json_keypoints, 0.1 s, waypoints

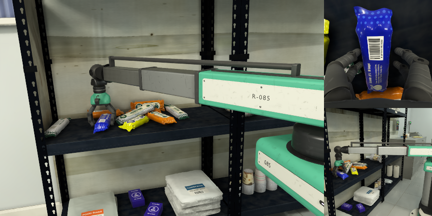R 527 -850 23, 0 0 -100, 98 -18 0, 77, tips 18 -47 147, 18 46 147, -18 46 147, -18 -46 147. Camera 517 459 412, -21 -95 -25, -97 23 -4
{"arm": {"points": [527.3, -850.6, 143.0, 479.1, -841.9, 23.2, 574.7, -859.1, 22.9], "thumb": [18.4, -46.6, 146.7], "index": [18.4, 46.5, 146.7], "middle": [-18.4, 46.5, 146.7], "ring": [-18.4, -46.5, 146.6]}}

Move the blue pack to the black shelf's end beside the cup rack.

{"arm": {"points": [527.3, -850.6, 137.0, 478.8, -841.8, 17.2, 575.0, -859.2, 16.8], "thumb": [18.4, -47.2, 146.0], "index": [18.4, 47.0, 146.4], "middle": [-18.4, 47.0, 146.4], "ring": [-18.4, -47.0, 146.4]}}
